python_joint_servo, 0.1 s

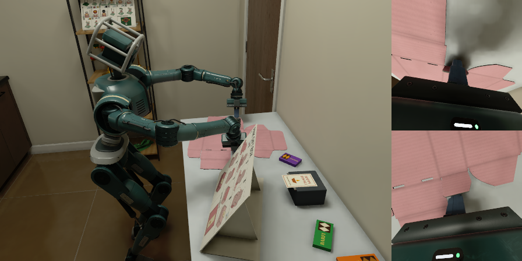R joints 94 41 -106 78 -69 58 -54, 581 -182 33, 16 39 -91, 98 -13 12, 0. L joints 89 23 -98 46 -61 76 -76, 616 145 32, -4 -41 -91, 100 -9 0, 0. Torso joints 351. Base. Camera 437 -1374 826, -3 87 -49, 100 1 -5
right.servo_j([1.649, 0.714, -1.842, 1.353, -1.197, 1.011, -0.943])
right.gripper.move(0.000)
left.servo_j([1.550, 0.395, -1.717, 0.809, -1.067, 1.333, -1.325])
left.gripper.move(0.000)
torso.move(0.351)
base.move(0.000, 0.000, 0.000)

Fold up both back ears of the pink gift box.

right.servo_j([1.675, 0.607, -1.881, 1.275, -1.143, 1.058, -0.911])
left.servo_j([1.572, 0.340, -1.738, 0.829, -1.090, 1.321, -1.246])
